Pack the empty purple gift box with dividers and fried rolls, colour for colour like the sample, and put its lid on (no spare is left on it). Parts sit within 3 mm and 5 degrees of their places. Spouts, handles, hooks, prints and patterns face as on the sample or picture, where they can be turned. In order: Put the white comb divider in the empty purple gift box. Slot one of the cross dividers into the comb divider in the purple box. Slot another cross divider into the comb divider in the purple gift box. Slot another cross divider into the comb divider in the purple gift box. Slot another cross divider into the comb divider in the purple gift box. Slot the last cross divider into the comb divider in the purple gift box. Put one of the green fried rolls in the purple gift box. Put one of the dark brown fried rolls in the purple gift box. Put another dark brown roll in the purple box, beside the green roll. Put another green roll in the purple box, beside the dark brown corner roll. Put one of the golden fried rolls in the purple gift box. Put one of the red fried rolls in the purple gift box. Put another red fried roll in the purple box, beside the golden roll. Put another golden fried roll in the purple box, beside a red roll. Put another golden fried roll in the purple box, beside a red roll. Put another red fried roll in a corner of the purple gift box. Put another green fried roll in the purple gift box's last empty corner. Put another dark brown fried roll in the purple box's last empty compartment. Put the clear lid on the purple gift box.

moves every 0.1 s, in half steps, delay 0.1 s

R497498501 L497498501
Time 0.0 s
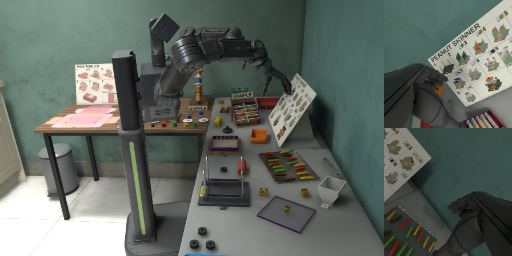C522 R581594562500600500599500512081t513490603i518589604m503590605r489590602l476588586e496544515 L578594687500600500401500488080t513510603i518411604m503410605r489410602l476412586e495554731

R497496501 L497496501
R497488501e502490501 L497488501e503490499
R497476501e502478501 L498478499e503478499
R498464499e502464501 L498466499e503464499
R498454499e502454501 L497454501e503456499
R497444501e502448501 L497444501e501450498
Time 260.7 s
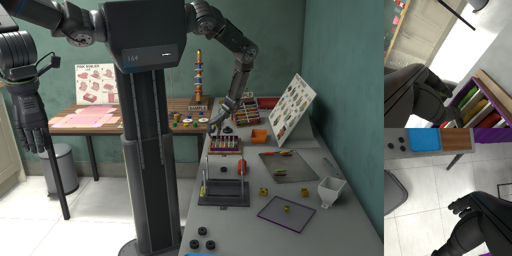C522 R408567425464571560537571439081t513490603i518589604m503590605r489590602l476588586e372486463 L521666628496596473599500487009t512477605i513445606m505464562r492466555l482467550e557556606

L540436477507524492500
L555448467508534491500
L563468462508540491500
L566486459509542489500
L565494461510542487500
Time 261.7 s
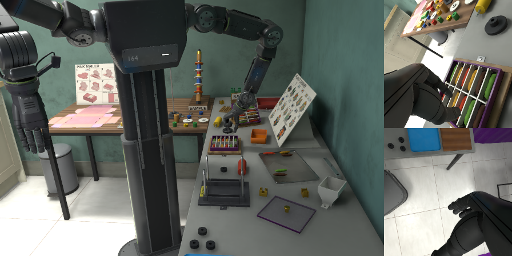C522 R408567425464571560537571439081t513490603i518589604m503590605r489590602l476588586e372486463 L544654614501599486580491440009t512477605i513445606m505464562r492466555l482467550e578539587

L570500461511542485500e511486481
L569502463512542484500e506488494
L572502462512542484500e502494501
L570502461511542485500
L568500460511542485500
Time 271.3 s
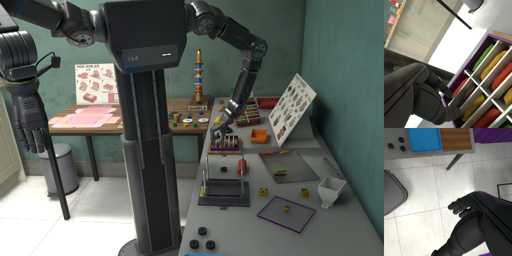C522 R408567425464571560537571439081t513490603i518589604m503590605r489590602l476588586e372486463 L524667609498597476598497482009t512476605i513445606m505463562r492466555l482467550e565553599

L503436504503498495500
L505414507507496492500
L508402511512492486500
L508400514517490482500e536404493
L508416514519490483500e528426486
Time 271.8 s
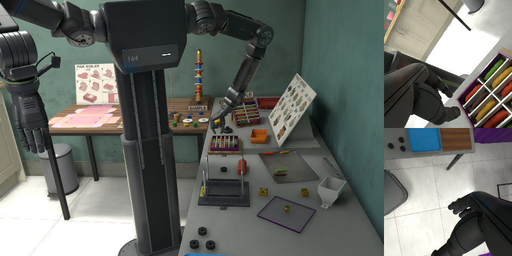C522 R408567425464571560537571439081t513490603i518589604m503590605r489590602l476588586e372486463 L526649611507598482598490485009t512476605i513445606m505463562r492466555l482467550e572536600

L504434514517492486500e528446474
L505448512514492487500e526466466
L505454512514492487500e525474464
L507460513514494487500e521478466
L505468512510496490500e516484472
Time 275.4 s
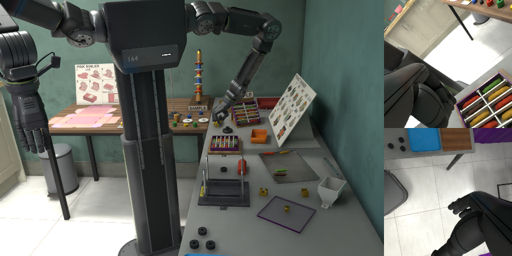C522 R408567425464571561537571440081t513490603i518589604m503590605r489590602l476588586e372486463 L528645613502600499600498491000t518463567i514460605m505464563r492466555l482467550e577533593

L499592497506502538500
L499590497504502530500
L499574497504500518500
L498548499
hold
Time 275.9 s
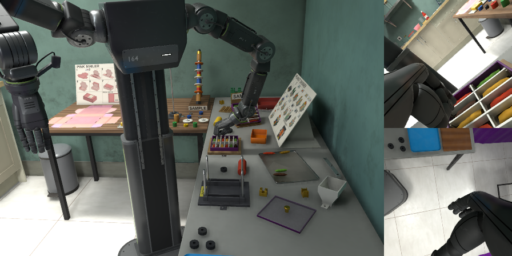C522 R408567425464571560537571439081t513490603i518589604m503590605r489590602l476588586e372486463 L527663613479598502597521491000t518463567i514460605m505464563r492466555l482467550e570554589

L499508502
hold
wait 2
L495506502
L491512500500502500500
L491518500
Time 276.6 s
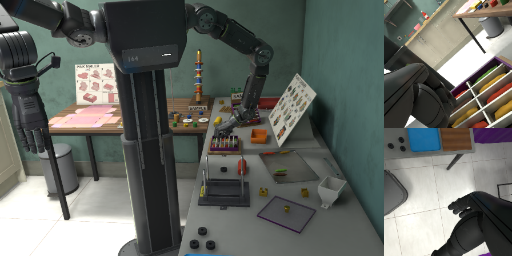C522 R408567425464571560537571440081t513490603i518589604m503590605r489590602l476588586e372486463 L527666613479598502597521491000t518463567i514460605m505464563r492466555l482467550e568558589

L496520500
L497522501
L497522501
hold
hold
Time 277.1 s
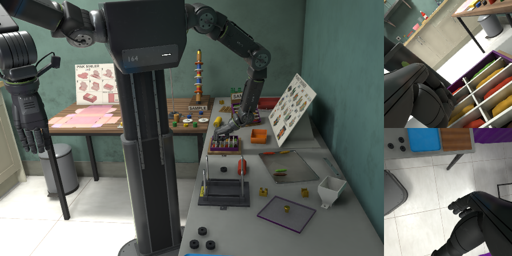C522 R408567425464571560537571440081t513490603i518589604m503590605r489590602l476588586e372486463 L526670612479598502597521490000t518463567i514460605m505464563r492466555l482467550e566561589

L498502499
L497502496
L495502493
L495500493
L497500494
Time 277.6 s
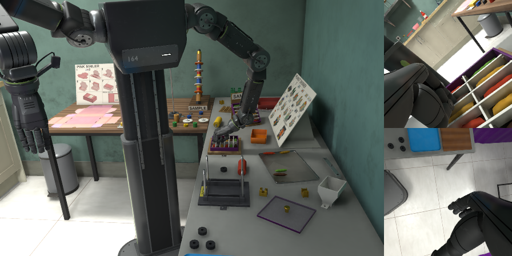C522 R408568425464571560537571439081t513490603i518589604m503590605r489590602l476588586e372486463 L525671612479598502597521490000t518463567i515460604m505464563r492466555l482467550e565562588

L498500499
L498500503
L498500508
L498500508
L497500510
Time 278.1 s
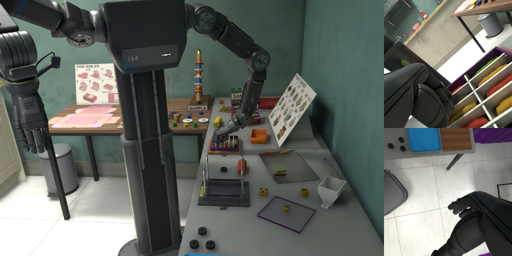C522 R408568425464571561537571440081t513490603i518589604m503590605r489590602l476588586e372486463 L525671611479598502597521490000t518463567i515460604m505464563r492466555l482467550e565562588

hold
hold
L499496502
L499494502
L499498502
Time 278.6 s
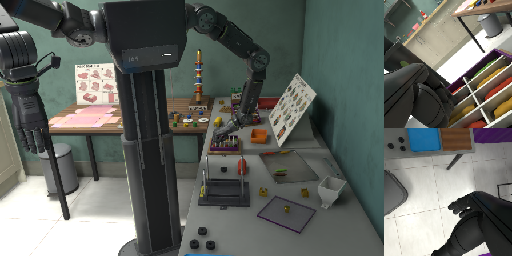C522 R408568425464571561537571440081t513490603i518589604m503590605r489590602l476588586e372486463 L524670612479598502597521490000t518463567i515460604m505464563r492466555l482467550e565562589

L501504503
L499506502
L502504501
L503502499
L507500499
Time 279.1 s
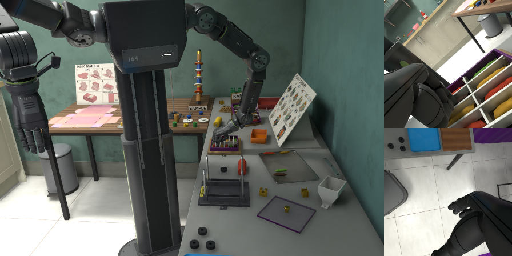C522 R408567425464571561537571440081t513490603i518589604m503590605r489590602l476588586e372486463 L525671612479598502597521490000t518463567i514460605m505464563r492466555l482467550e565562589

L509500500
L511500501
L506502501
L503500502
L500492500
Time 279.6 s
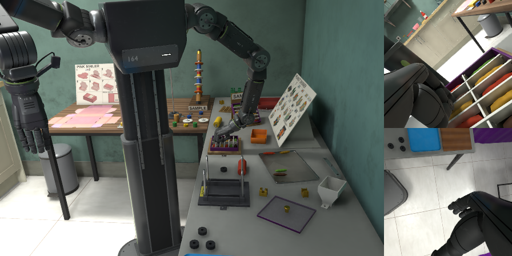C522 R408568425464571561537571440081t513490603i518589604m503590605r489590602l476588586e372486463 L526671612479598502597521490000t518463567i514459605m505464563r492466555l482467550e565562588

L500480500
L499472502
L499470502
L499478502
hold
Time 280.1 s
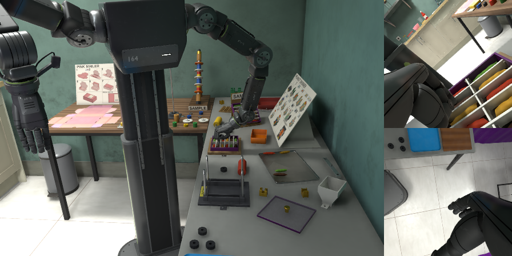C522 R408567425464571560537571440081t513490603i518589604m503590605r489590602l476588586e372486463 L527667612479598502597521490000t518463567i514460605m505464563r492466555l482467550e568558589

hold
hold
hold
Le503506486
Le507510472
Le507514463
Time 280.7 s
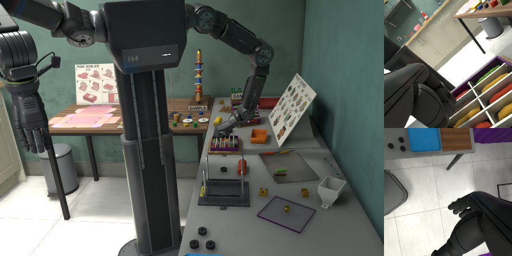C522 R408567425464571560537571439081t513490603i518589604m503590605r489590602l476588586e372486463 L526665612479598502597521490000t518463567i514460605m505464563r492466555l482467550e569557588

Le508514461
L501500503e505514462
Le505518459
L499492502
L499474502
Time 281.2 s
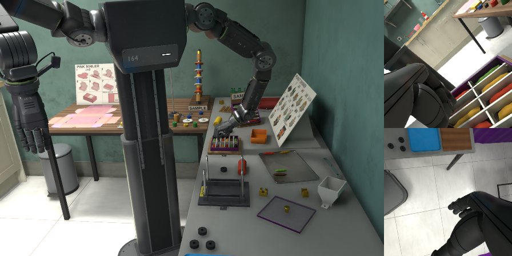C522 R408568425464571560537571439081t513490603i518589604m503590605r489590602l476588586e372486463 L526665612479598502597521490000t518463567i514460605m505464563r492466555l482467550e571560579

L500448504498500495500
L501418507497500485500
L500402509497498473500
L498402508496498466500
L498416508495498463500
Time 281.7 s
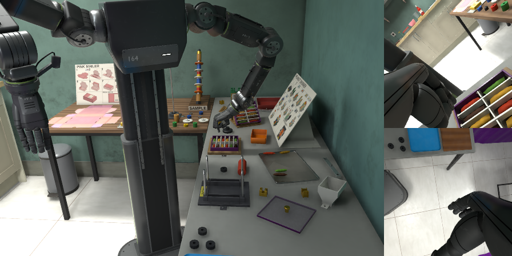C522 R408567425464571560537571440081t513490603i518589604m503590605r489590602l476588586e372486463 L527649613493600501599507491000t518463567i514460605m505464563r492466555l482467550e578541585

L501436507495500468500
L500450509497500473500
L500458509497502477500
L498464508498502478500
L501470507499502481500
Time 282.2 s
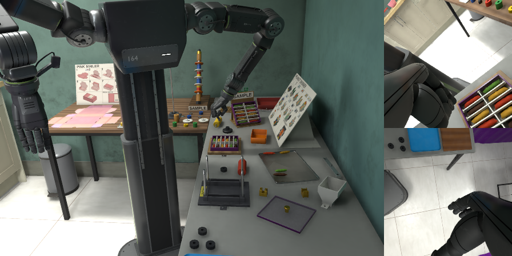C522 R408567425464571561537571440081t513490603i518589604m503590605r489590602l476588586e372486463 L528637614512599498599488491000t518463567i514460605m505464563r492466555l482467550e579529590

L501480507499502486500
hold
hold
hold
hold
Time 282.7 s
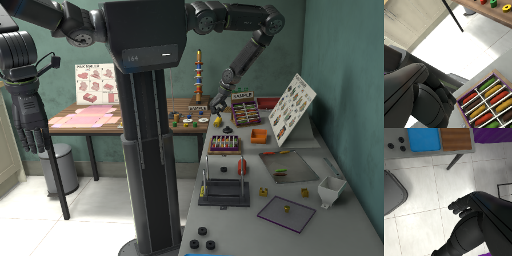C522 R408567425464571560537571439081t513490603i518589604m503590605r489590602l476588586e372486463 L528634615520598498597480490000t518463567i514460605m505464563r492466555l482467550e579526590

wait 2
Lt499500506i499494502m500500503
Lt498506523i500482504m499499515
Lt496525535i501467503m499484533
Lt496540529i505461499m500458537
Lt497541513i506469496m501450525
Lt499524501m501463508
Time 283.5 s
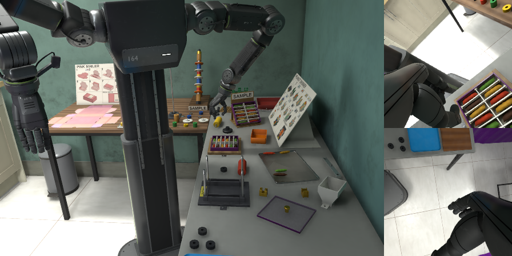C522 R408567425464571560537571439081t513490603i518589604m503590605r489590602l476588586e372486463 L528634615520598498597480490050t514492605i517422607m504437602r492466555l482467550e579526590

Lt499510498l501500500
Lt500504499
Lm500498500
L500500500t500494501i500502501m500503500
L509500489500494500500t500487501i500508501m500509500
